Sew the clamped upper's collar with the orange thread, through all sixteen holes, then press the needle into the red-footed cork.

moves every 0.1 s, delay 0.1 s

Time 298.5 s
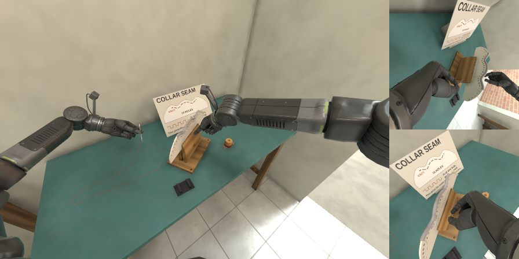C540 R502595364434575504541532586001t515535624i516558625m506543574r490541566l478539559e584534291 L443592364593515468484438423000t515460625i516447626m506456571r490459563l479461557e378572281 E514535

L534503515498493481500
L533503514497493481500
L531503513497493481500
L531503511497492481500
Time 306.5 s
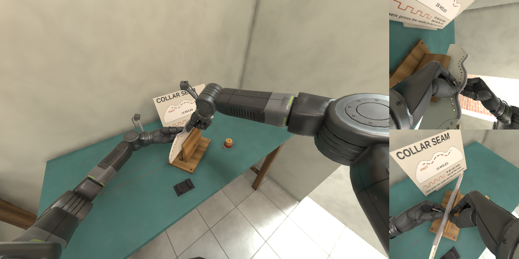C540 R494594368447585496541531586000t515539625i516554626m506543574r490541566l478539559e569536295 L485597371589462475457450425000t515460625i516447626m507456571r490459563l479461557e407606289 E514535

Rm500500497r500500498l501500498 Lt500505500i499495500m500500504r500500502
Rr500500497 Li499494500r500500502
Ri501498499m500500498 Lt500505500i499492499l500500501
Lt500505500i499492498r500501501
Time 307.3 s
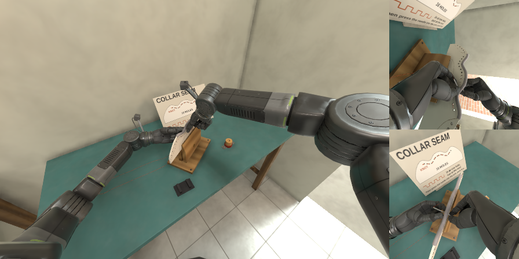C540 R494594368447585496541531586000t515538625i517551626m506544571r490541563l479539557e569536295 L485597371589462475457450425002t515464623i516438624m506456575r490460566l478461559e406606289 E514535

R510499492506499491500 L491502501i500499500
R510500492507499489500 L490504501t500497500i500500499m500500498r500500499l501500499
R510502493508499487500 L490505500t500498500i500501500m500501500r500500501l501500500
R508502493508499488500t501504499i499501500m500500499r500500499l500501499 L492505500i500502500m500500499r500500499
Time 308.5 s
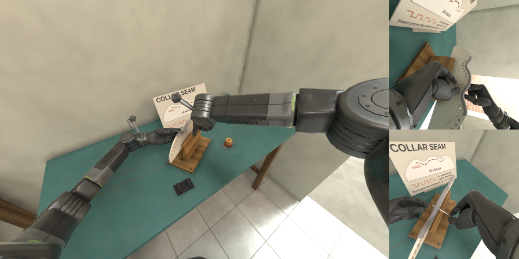C540 R501596364470595509544505590000t515535625i517551626m506544571r490541563l478539557e569530294 L479600372589462475457450425001t515465624i516441625m506457573r490460566l478461559e405606289 E514535

Rt500497500i499508501m500500502r500500501l501500501
Rt500499500i499507500r500500502l501500502
Rt500503500m500500502 Li500499500
Rt500504500m500500502r500500502l500500501
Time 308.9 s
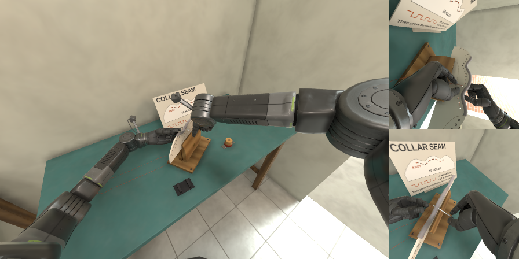C540 R500596364470595509544505590003t515532625i516556627m506543572r490540564l479539558e569530294 L479600372589462475457450425000t515465624i516442625m506457574r490460566l478461559e406606289 E514535

hold
R499499500500500499500
R493498503499500496500e487509504
R487497505497499493500e477512506
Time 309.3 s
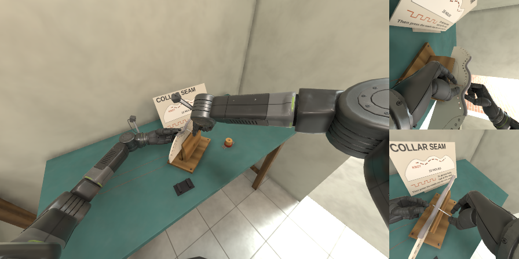C540 R500596364470595509544505590001t515535625i516558626m506544574r490540566l479539559e568530294 L479600372589462475457450425001t515465624i516442625m506456574r490460566l478461559e405606289 E514535

R484496506496499492500e470512506
R486497505496499492500e473512504
R490495504498499494500e478509503
R495498501498500497500e486508502 L501499498
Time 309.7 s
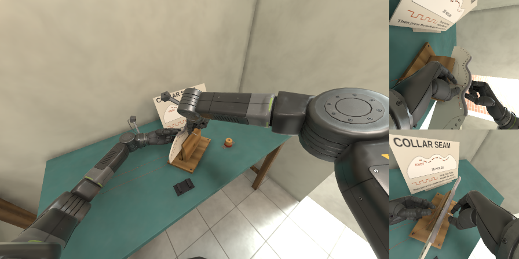C540 R495595367480598504543505590001t515535625i516559626m506544574r490540566l479539559e559535296 L479600372589462475457450425001t515465624i516442625m506456574r490460566l478461559e406606289 E514535

R498499500499500499500e493506501
hold
hold
hold
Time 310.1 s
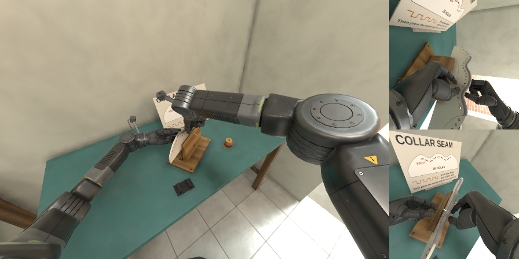C540 R494595367483599502543506590001t515535625i516559626m506544574r490540566l479539559e556537297 L479600372589462475457450425001t515465624i516442625m506456574r490460566l478461559e406606289 E514535

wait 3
Rt500506500i500495500
hold
Rt500506500i501494500
Rt500504499i501495499
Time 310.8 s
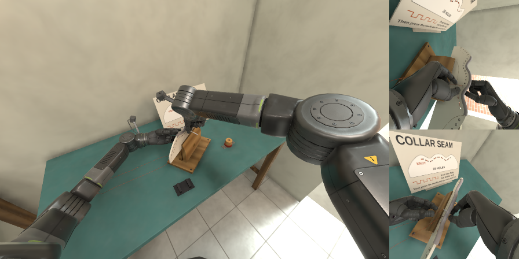C540 R494595367483598502543506590000t515540625i516555626m506544574r490540566l479539559e556537297 L479600372589462475457450425001t515465624i516442625m506456574r490460566l478461559e406606288 E514535

R502498498m500500498r500500498l500500499
R504499497m500500497r500500497l500501498
R506500496e506505501 L499496502501500501500
R509501495m500500498l501500498e510507501 L495493507503501503500
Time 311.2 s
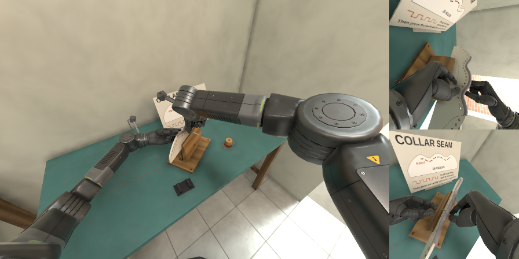C540 R494595367483599502543505590000t515540625i517554626m506544572r490540564l478540558e556537297 L479600372589462475457450425001t515465624i516442625m506456574r490460566l478461559e406606288 E514535

R511501494r500500499e513509501 L496488512507502507500
R513501493e514508501 L501484513510502512500
R517501491e520511500 L505483511512503515500
R523499489500500499500e525514499 L505485508512504516500i500501500
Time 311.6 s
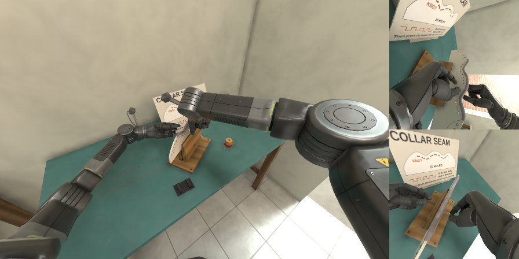C540 R499596365483598502543505590000t515540625i517554626m506544571r490540563l479539557e562539297 L478596376592476469461453421001t515465624i516441625m506456574r490460566l478461559e406602294 E514535

R533496489498500498500e532512496 L503488505512505516500
R544492491495499496500 L502492502511505516500
R553488492493498495500 L500495500511505516500i500500501
R557486492493498494500 L500497499511506516500
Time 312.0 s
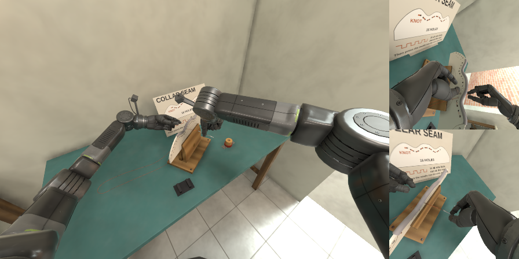C540 R513594361487599498543507590000t515540625i517554626m506544571r490540563l479539556e574543296 L479593378592501461465458416000t515465624i516442625m506456574r490460566l478461559e405594300 E514535

R558486491493498494500 L500498498511507516500
R558487491494498493500e533489485 L500497498511507516500
R559488490494497493500e533489483 L500496499511507515500
R558488490494497494500e531489482 L501495499511507515500
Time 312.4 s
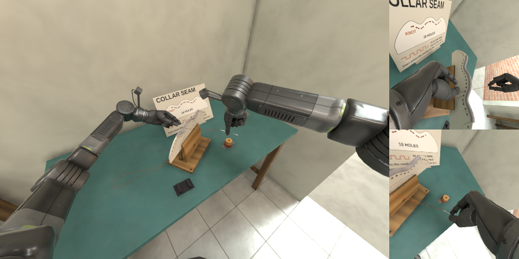C540 R536590358496599489541512590000t515540625i517554626m506544571r490540563l479539556e588540290 L478594378585527455466463413000t515465624i516442626m506456574r490460566l478461559e405588304 E514535

R558488489494497494500 L502495500511508515500
R558488489495497494500t501503499i500497499m500500499 L503494500512508515500
R558489488495497494500 L503494500511508515500
R557489488496497494500 L503494499511508515500
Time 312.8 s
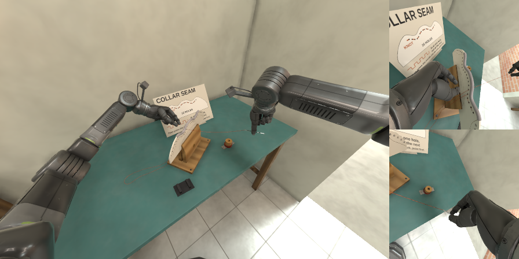C540 R559586354504598482538515591000t515540625i516554626m506544570r490540563l479539556e601537283 L478594379572551453464470412000t515465624i516442626m506456574r490460566l478461559e406582308 E514535

R558488488497497493500e525495478 L503495499510508515500
R558489487497497493500e524494476 L503496499509508515500e505484510
R557489486497497493500e522496477 L502497499508507513500
R556489486497497493500e521496476 L501497499506506510500
